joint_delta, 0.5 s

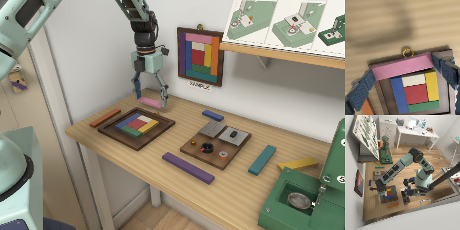R joints -28 47 18 86 -17 49 20, 466 367 828, 1 1 -100, 52 -85 -1, 111. Torso joints 311. Base. Camera 202 -432 1248, 35 79 -51, 91 -42 -3

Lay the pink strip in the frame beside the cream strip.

R505493484559504451530494 B500500500
